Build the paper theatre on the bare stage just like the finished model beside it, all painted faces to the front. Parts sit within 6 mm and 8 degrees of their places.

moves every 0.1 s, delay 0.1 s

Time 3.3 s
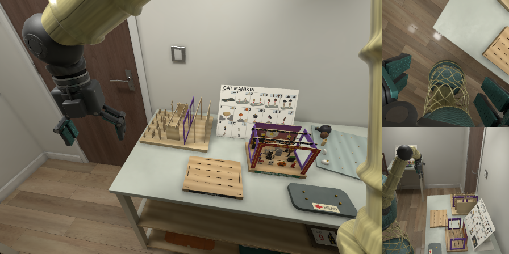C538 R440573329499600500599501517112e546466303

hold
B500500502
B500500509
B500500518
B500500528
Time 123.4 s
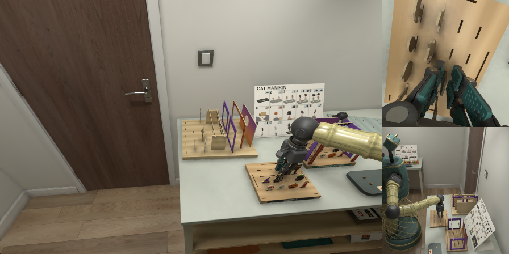C538 R603652363500600500491500600016e680572273

R499474500
R499464500
R491463503500502500500
R478469509499505500500
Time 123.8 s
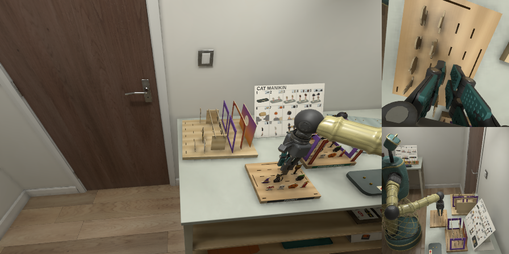C538 R603640363500600501491499600013e680571273

R465475517499510500500
R456482521500517499500
R451486521500522499500
R450487521500525500500e467458546
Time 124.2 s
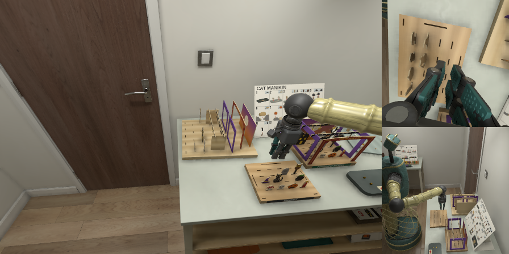C538 R587631370501600500510500599013e669548291

R452487522501526501500e466464541
R454488522501526501500e464466539
R453489522501527501500e461467538
R450492522500527501500e458472539
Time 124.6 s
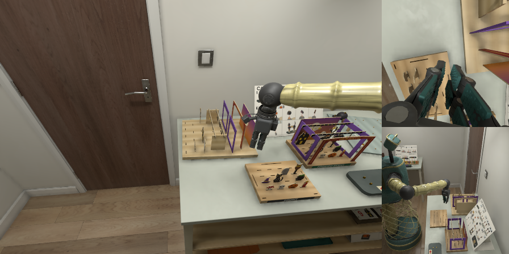C538 R567625380501600500546500589013e653532309

R449494523500527501500e456476538
R451497523501527501500e454479536
R451499523501527500500e453481534
R450499523501527500500e452484532
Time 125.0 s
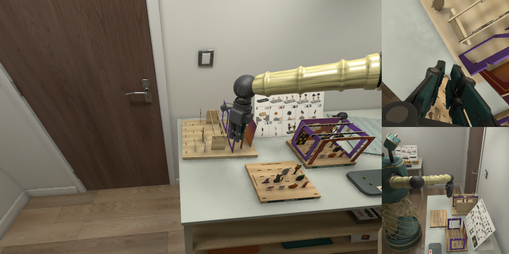C538 R546623389500600500577500563013e633522325

R450499523501527501500e452487530
R450498523501528501500e451488527
R451500522501526501500e450491525
R451501523501524500500e450494524
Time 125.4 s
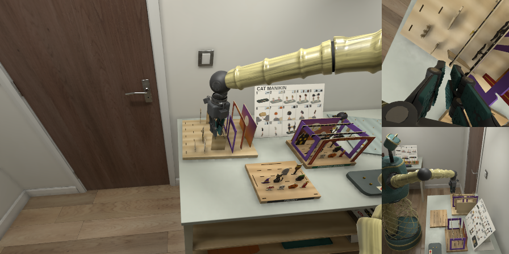C538 R525623399500600500596500528013e611517337

R457509520500518500500
R467520516500511501500
R480533510501505501500
R493540504e488518514
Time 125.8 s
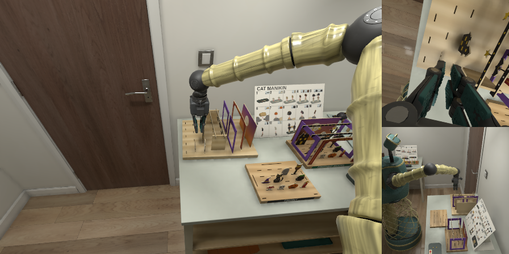C538 R508629407500600499600500506013e595519346

R499537501e496518511
R501529500e498514508
R501516500
R501507499
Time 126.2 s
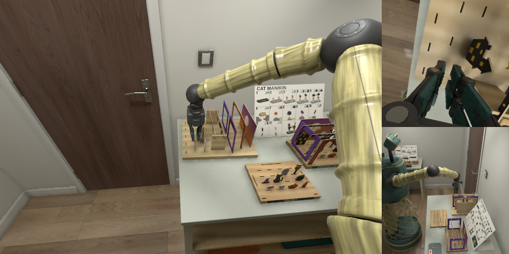C538 R507643407500600500600500505013e592525349

hold
hold
hold
hold
hold
